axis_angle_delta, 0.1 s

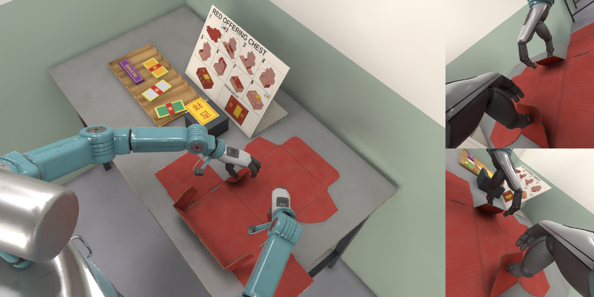R 664 -81 66, 17 15 -97, 71 67 23, 41, tips 14 18 124, 21 74 125, 4 74 125. L 663 71 67, 17 -15 -97, -73 64 -23, 41, tips 14 -18 124, 21 -74 125, 4 -74 125. Base. Camera 207 -404 1173, 35 45 -83, 78 -62 -1

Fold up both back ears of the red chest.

right position: 0.2 2.1 -2.1; rotation: -0.29 0.35 -0.89 5.6; gripper: 4.0; thumb: 0.1 0.1 0.0; index: 0.0 0.0 0.0; middle: 0.0 0.0 0.0
left position: 0.2 -2.0 -2.1; rotation: 0.29 0.38 0.88 5.7; gripper: 4.0; thumb: 0.2 -0.2 0.0; index: 0.0 0.0 0.0; middle: 0.0 0.0 0.0
base: 0.0 0.0 0.0
